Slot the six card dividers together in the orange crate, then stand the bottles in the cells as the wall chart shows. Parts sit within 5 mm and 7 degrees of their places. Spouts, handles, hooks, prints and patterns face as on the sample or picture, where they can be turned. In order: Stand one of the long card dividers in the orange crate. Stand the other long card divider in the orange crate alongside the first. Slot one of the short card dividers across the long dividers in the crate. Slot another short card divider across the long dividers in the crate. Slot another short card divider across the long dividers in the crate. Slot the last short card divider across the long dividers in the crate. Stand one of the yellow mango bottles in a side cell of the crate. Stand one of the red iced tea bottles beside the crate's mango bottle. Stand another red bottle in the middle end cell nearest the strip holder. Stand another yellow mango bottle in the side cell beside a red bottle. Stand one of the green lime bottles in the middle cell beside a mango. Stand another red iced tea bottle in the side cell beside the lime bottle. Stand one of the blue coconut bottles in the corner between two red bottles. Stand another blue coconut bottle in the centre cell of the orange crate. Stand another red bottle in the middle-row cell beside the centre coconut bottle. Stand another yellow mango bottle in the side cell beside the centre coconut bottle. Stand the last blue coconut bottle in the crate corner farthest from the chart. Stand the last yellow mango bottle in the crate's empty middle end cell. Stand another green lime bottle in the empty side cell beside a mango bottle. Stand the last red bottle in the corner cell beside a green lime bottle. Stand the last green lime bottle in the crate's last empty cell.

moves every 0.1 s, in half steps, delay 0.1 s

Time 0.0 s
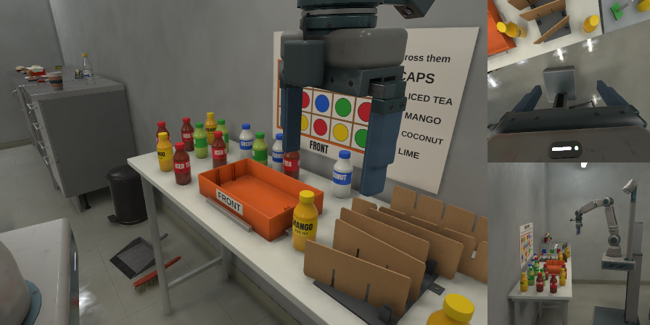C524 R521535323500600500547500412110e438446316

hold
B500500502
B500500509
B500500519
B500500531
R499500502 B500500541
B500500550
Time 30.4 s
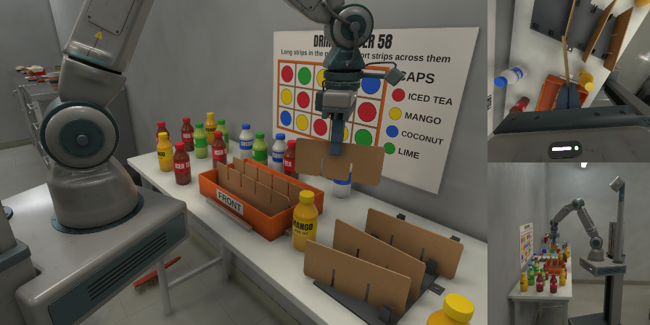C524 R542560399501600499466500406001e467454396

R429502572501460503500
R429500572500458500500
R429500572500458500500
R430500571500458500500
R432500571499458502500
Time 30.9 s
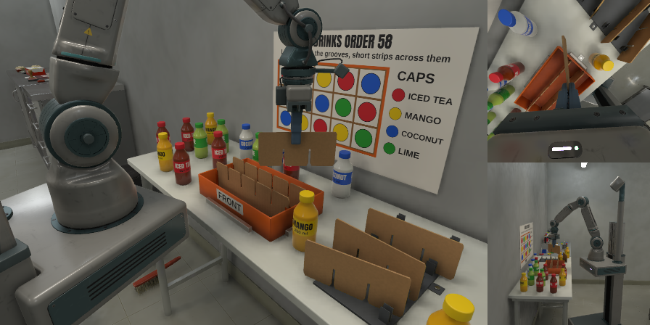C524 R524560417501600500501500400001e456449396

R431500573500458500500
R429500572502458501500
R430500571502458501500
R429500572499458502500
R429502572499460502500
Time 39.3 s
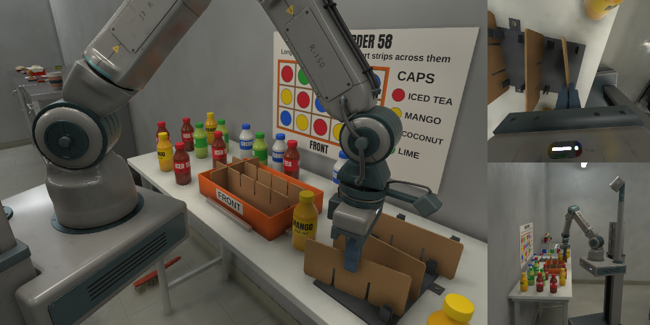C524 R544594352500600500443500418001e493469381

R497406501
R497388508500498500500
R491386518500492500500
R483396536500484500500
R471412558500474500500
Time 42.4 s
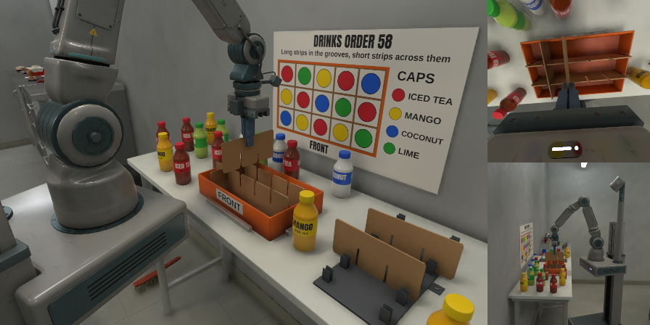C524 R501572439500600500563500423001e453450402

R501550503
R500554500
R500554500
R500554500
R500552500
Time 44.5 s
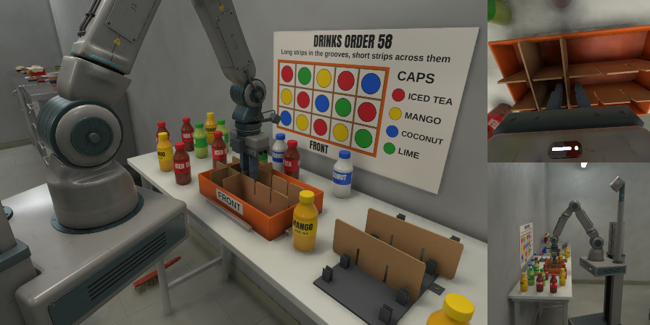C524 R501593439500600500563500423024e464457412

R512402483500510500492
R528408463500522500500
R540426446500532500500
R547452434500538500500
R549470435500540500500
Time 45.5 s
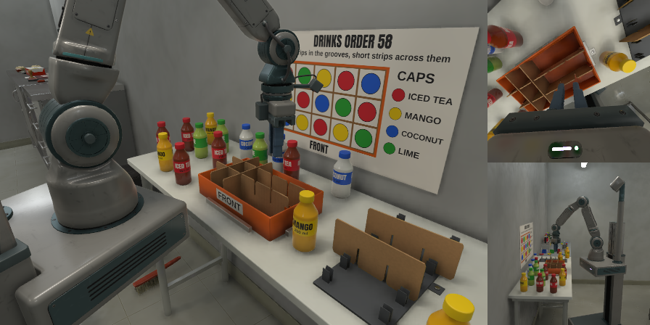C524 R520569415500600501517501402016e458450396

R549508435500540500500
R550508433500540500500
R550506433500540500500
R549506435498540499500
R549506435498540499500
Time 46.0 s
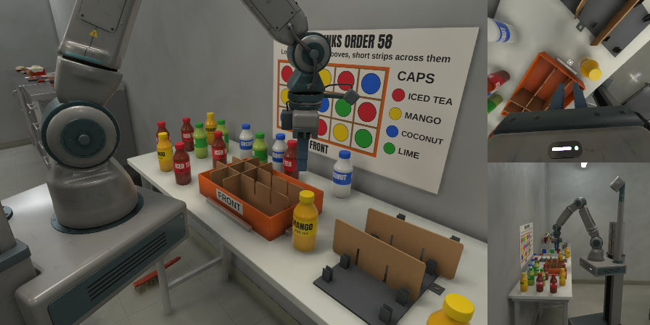C524 R532571398500600500482500402016e467454395

R549506435500540500500
R550506433501542498500
R550506433501540498500
R550506433500540500500
R549510435500540500500
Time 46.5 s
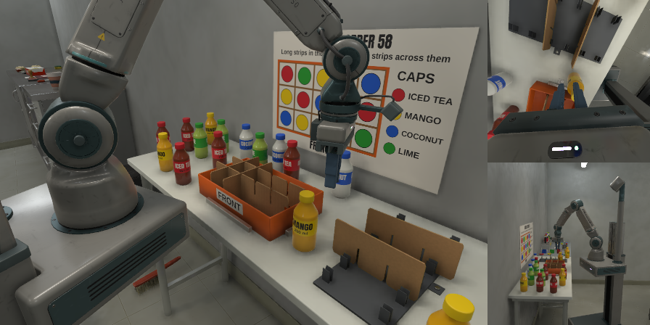C524 R544572382500600500449500414016e478459394

R550514433498540499500
R548528437498540499500
R545542440500536500500
R532552458500526500500
R517548476501514498500
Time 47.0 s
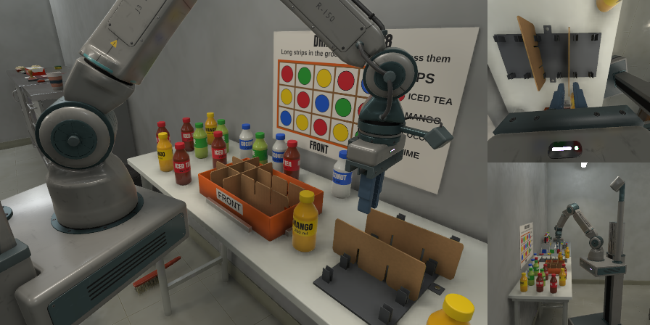C524 R556579366499600500424500435016e491469391

R504530495
hold
R500500500
hold
hold
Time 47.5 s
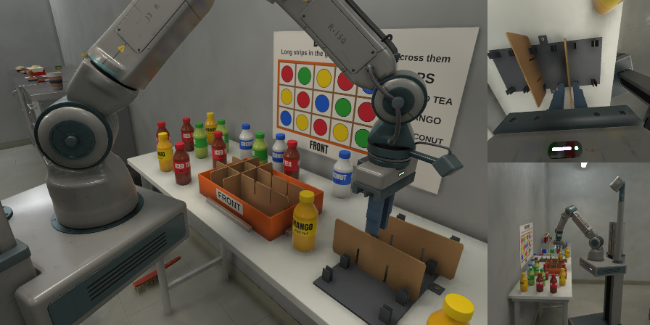C524 R558584364500600500422500438016e493470390

R500518500497500501500
R500534500
R500546500
R501542498
R498534499
R499524502
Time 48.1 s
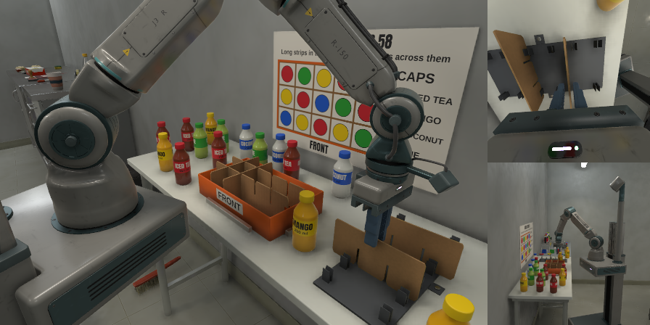C524 R558593364500600499422499438016e498475391

R500514500
hold
hold
R500498500500500500484
hold
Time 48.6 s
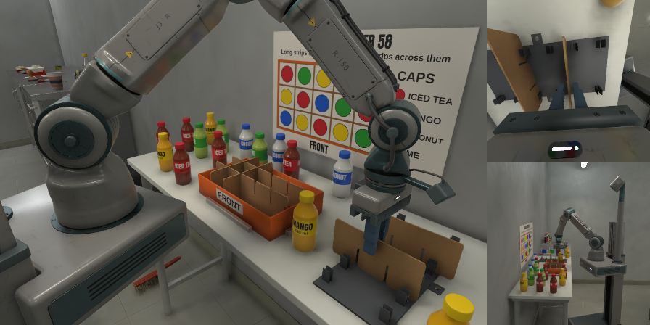C524 R558595364500600499421499438016e499476391

hold
hold
R500496500
R500476500
R499450502
R497418503500498500500
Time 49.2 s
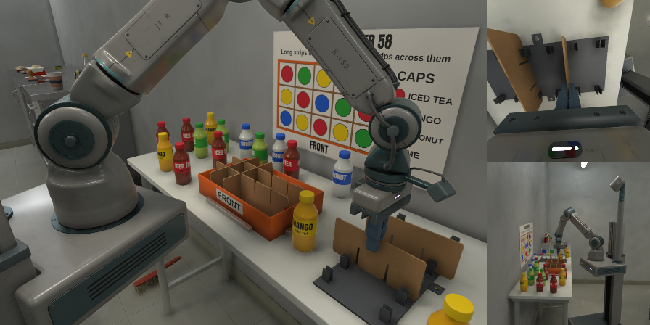C524 R558592364500600499421499438001e497474391

R494398506500496500500
R490388511500492500500
R484388520500486500500
R475394534500476500500
R467404544500468500500
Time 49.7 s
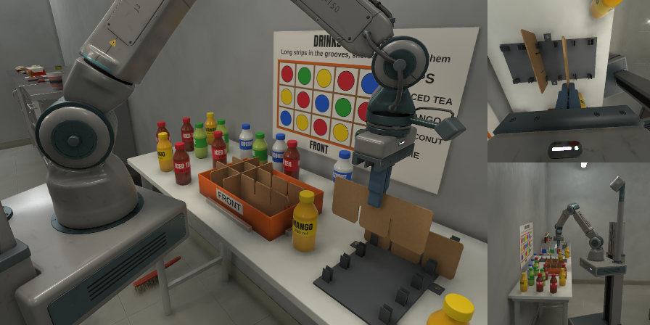C524 R555567367500600499426500432001e481461391

R460424552499462502500
R459442555499460502500
R460462558501460503500
R459472555502460501500
R459482555500460500500
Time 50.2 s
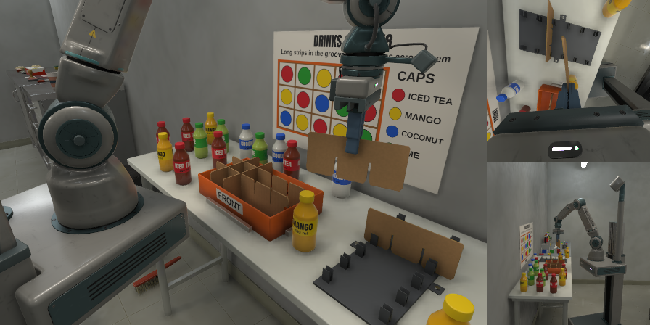C524 R547551379500600499449499414001e468453391

R459488555500460500500
R458496557499460502500
R459500555499460502500
R459504555500460500500
R459506555502460501500
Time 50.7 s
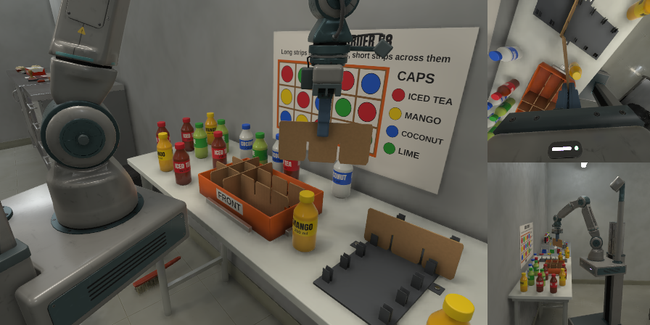C524 R535549394500600499485499401001e456448390

R459506555502460501500
R461506556500460500500
R458506557500460500500
R458508557500460500500
R459510555500460500500
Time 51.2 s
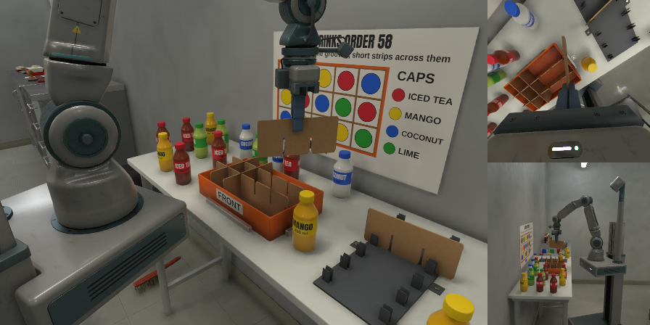C524 R525550408501600499520499402001e450447390

R459516555500460500500
R461524556502460501500
R459534555502460501500
R462554552500462500500
R466570547500466500500
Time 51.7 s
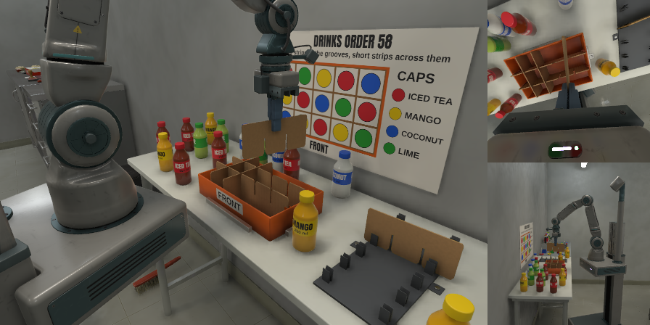C524 R515556422501600500552500415001e449447393

R478574532500478500500
R490560516500490500500
R497534503500496500500
hold
R500500500
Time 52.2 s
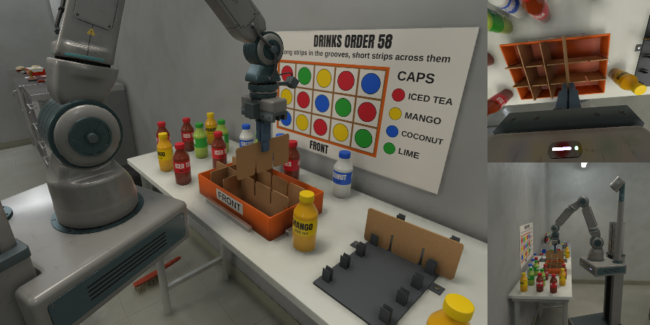C524 R511570428501600500564499423001e454449398

hold
hold
R499516502
R499534502499500502500
R499550502
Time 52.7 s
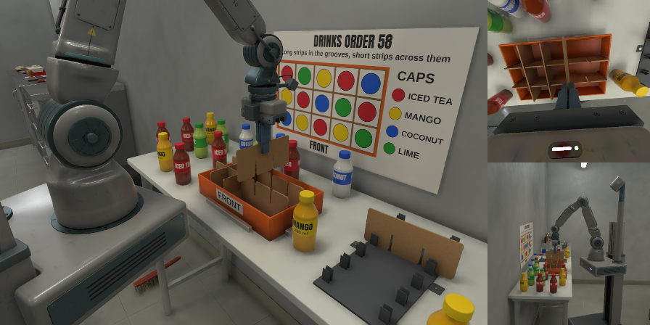C524 R510572428501600500564499423001e455450399

R500552500
R498552499
R500552500
R502554501
R500554500
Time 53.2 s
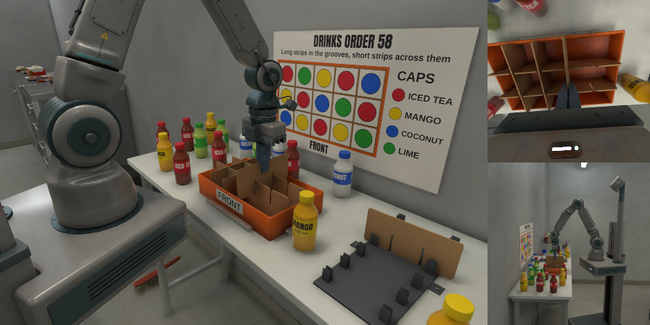C524 R510586428500600499564500423001e465455406

R500550500
R500544500
R500536500
R500526500
R500500500
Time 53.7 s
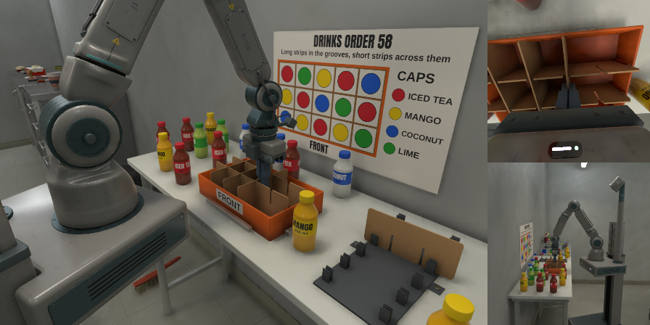C524 R510594428500600500564500423001e470459409

hold
hold
R500500500
hold
R500500500500500500523
hold
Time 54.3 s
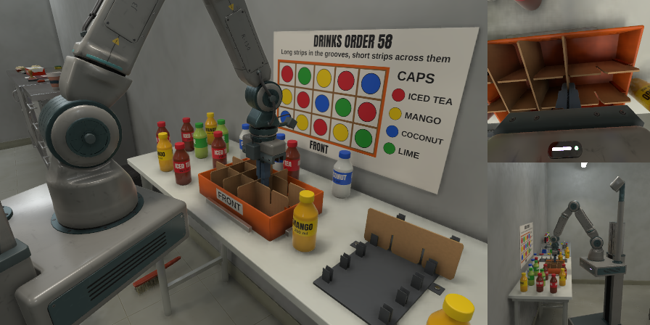C524 R510595428500600499564500423001e470459409

hold
hold
R500498500
R500480500
R500458500
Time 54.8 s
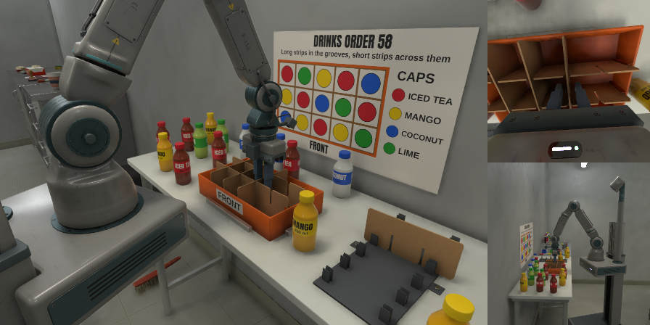C524 R510594428500600499564500423024e470459409

R510432491500506500500
R524418481500516500492
R544430467500528500500
R556458456500536500500
R562484450499540502500
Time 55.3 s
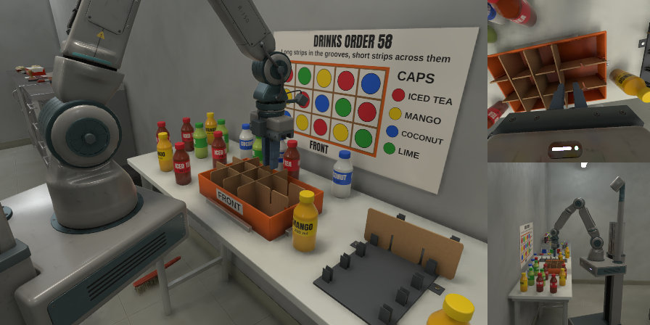C524 R518578422500600500550500414016e463453402

R562494450500540500500
R562498450500540500500
R562500450500540500500
R564502451500540500500
R564500451500540500500
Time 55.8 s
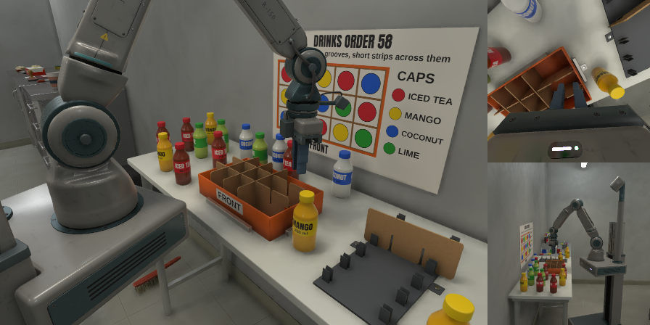C524 R534577410499600500518500402016e471457401

R562498450499540497500
R562500450498540499500
R562500450500540500500
R564500451500540500500
R562500450501540498500
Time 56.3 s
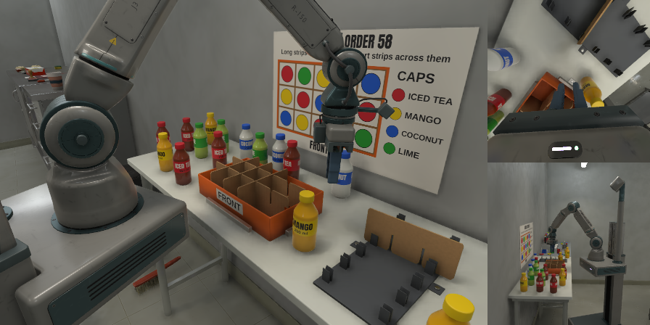C524 R549577397499600500483500401016e481463400

R562500452501540498500
R562500450500540500500
R565500449500540500500
R564500451500540500500
R562500450499540497500
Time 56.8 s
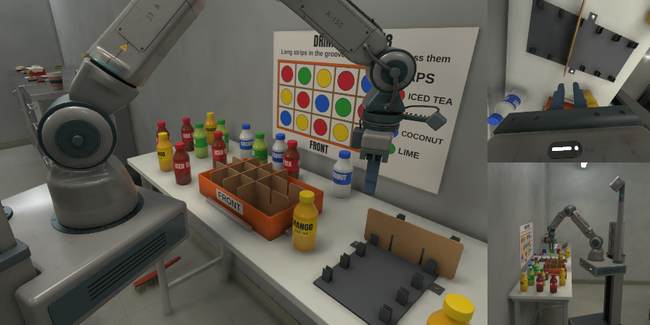C524 R565577385499600500450500413016e492471399

R562506452498540499500
R559516453500538500500
R547530464500530500500
R530538477501518498500
R512530491501508498500
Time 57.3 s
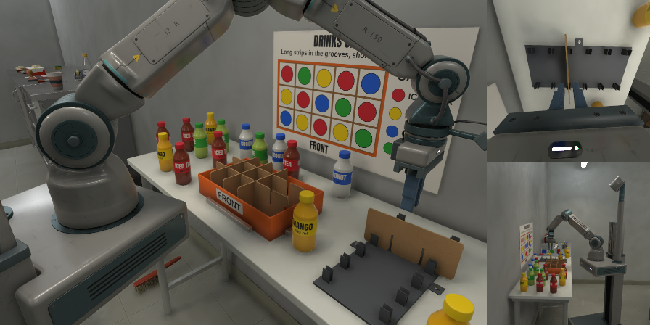C524 R578582375499600500428500431016e503482396

R503514497
hold
hold
R500516500498500499500
R500534500
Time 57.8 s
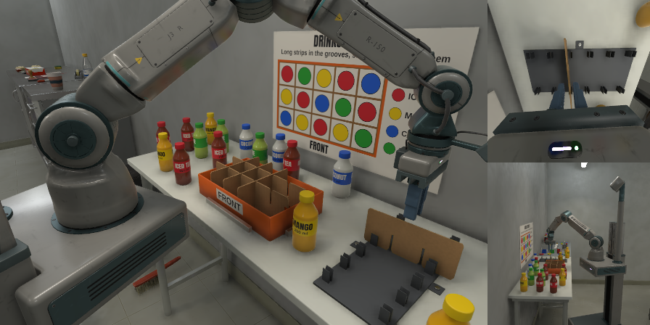C524 R579585375500600500427500431016e504484395

R500546500
R500542500
R500534500
R500524500
R500512500
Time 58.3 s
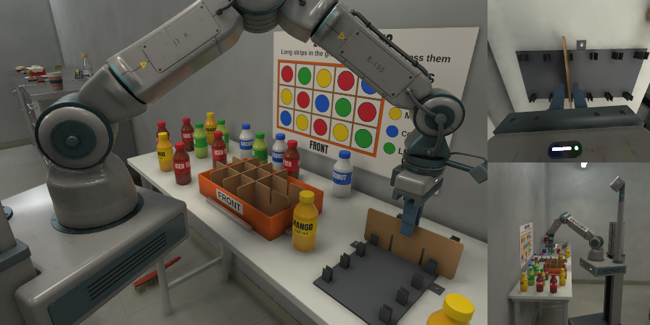C524 R578594375500600500427500431016e507488396

hold
hold
R500500500500500500484
R500500500
hold
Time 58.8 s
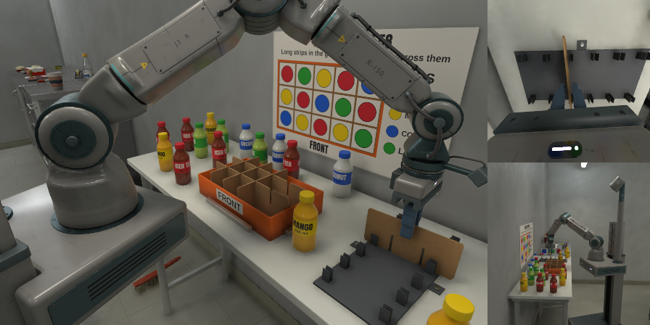C524 R578595375500600500427500431001e507488396

hold
R500496500
R500474500
R500446500
R500414500
R497396501500498500500
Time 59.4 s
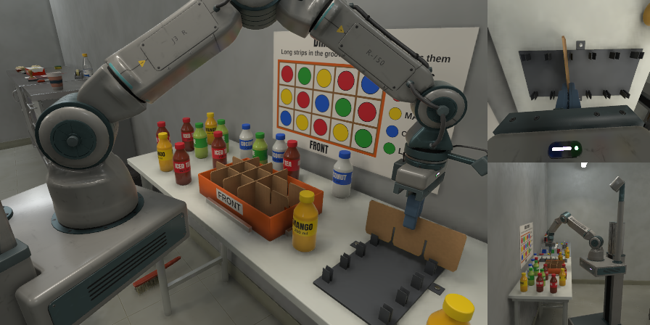C524 R578586375500600500427500431001e504484396

R489386507500492500500
R478388515500486500500
R463404525500474500500
R452426534499466502500
R445450540499460502500
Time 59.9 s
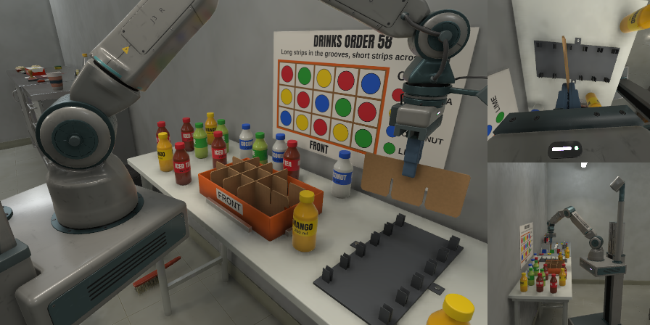C524 R572561379501600499439500420001e491470396

R445468542500460500500
R443482539500458500500
R445488540502458501500
R445494540499460502500
R445498540499460502500
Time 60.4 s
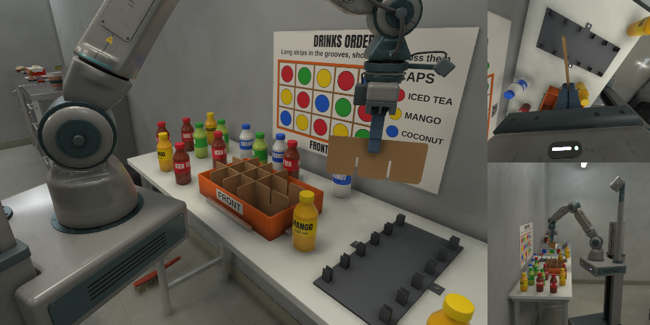C524 R560556388501600500468500405001e480461396

R443504539500460500500
R443506539502458501500
R443506539500458500500
R445506540499460502500
R445506540500460500500
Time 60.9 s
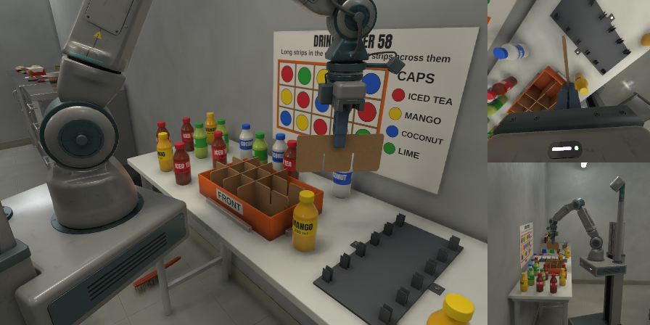C524 R546557398501600500503500400001e469455395

R445508540500460500500
R445508540500460500500
R445508540499460502500
R445508540499458502500
R443514539500458500500
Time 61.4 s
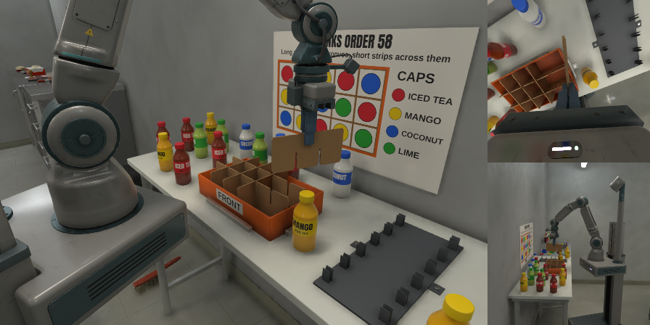C524 R531559409500600499540499409001e459450394

R446526538500460500500
R449540537502464501500
R465550526502474501500
R480548514500486500500
R492532506500494500500
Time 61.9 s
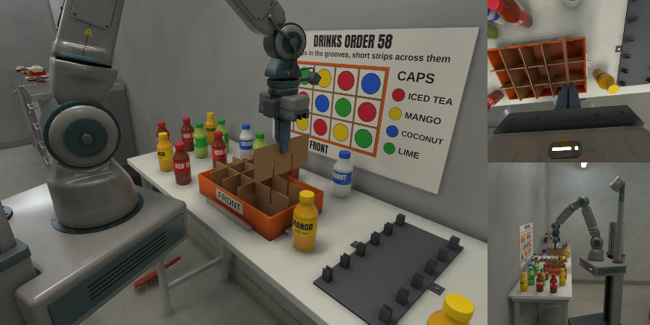C524 R520568416501600500563500422001e458450395

hold
R500500500
hold
hold
hold
R502516501499500502500
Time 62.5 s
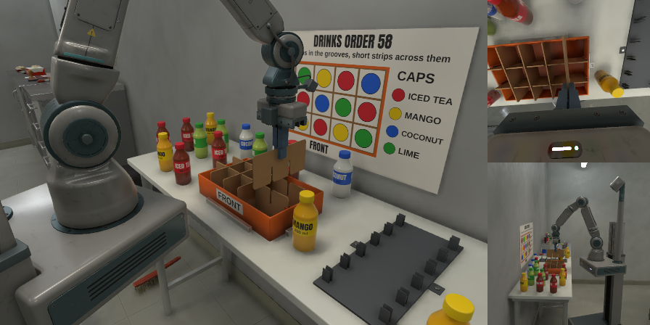C524 R520570416501600500564500423001e458450396

R502534501
R502550501
R501552498
R499552497
R500552500
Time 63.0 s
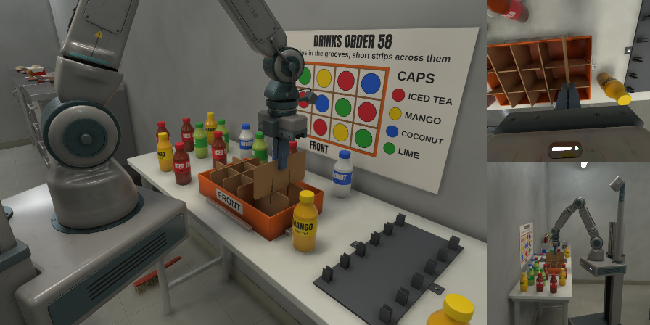C524 R520579416500600500564500423001e466454400

R499554502
R499554502
R500550500
R501544498
R501534498
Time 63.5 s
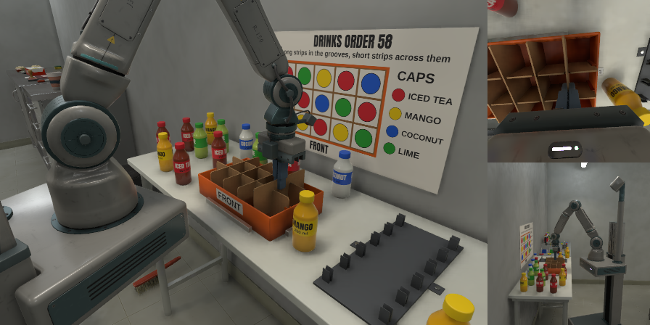C524 R520592416500600500564500423001e475460404

R500526500
hold
hold
R499508502
R499504502499502502523
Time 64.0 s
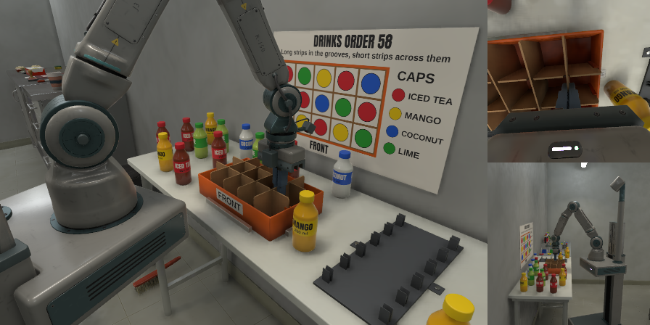C524 R520595416500600500564500423001e476460404

R500502500
hold
hold
hold
hold
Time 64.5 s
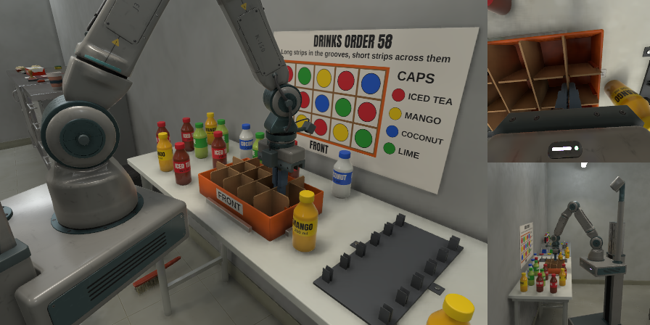C524 R520595416500600500563500422024e476461404

R500496500
R500478500
R500454500
R502426494
R505410485500500500519
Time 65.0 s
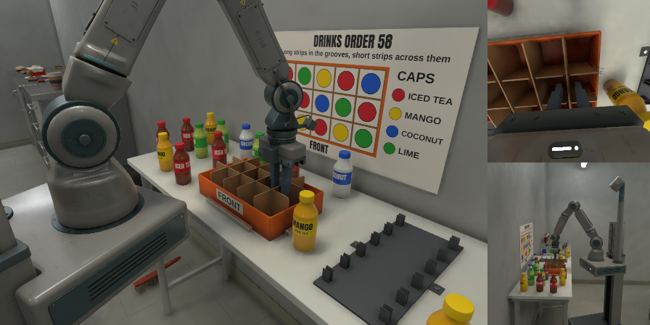C524 R520589416499600500563500422024e470457402

R514410460
R523424436
R530444415
R534462406
R534482404
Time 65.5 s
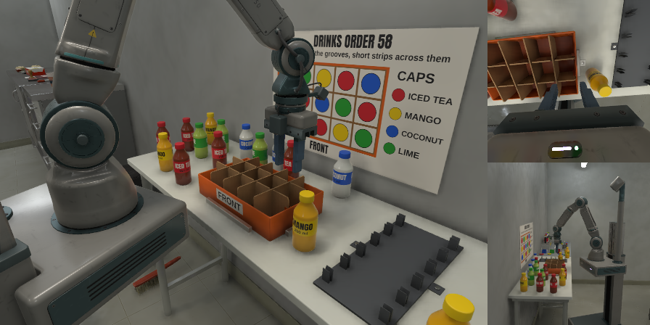C524 R525570403500600500563500422043e462451391

R530498409
R523518436
R515528465
R504524489
hold
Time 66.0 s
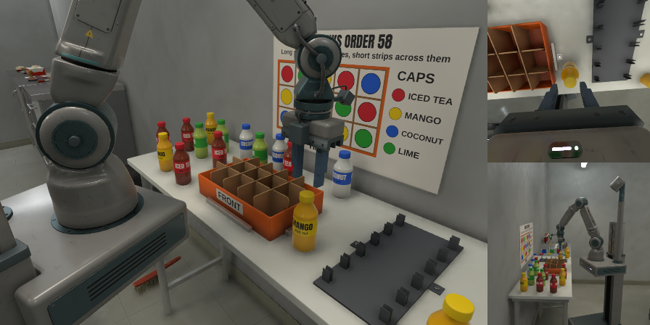C524 R531573386499600500563500422043e468453388

R500502500
R500500500
hold
R500506500
R500520500501498498500
